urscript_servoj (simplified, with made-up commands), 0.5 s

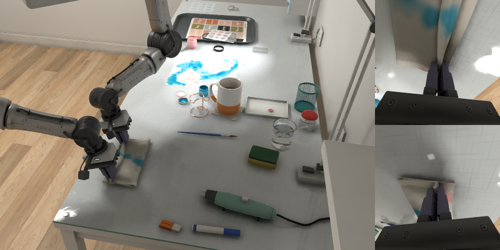R joints 18 26 -69 88 24 -56 100, 352 -74 27, 18 23 -96, -59 -75 -30, 5. L joints 4 14 -72 92 -6 -90 34, 213 37 26, 18 24 -96, -59 -75 -30, 5. Torso joints 622. Base. Camera 1205 -339 889, -66 43 -61, 54 84 1
right: servoj([0.3106, 0.4461, -1.2005, 1.5442, 0.4191, -0.9741, 1.7409])
right: rq_move(240)
left: servoj([0.0717, 0.2359, -1.2601, 1.6057, -0.1036, -1.5784, 0.5977])
left: rq_move(241)
set_torso([0.622])
set_base([0.000, 0.000, 0.0000])

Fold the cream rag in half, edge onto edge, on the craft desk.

right: rq_move(173)
left: rq_move(173)
set_base([0.000, 0.000, 0.0001])
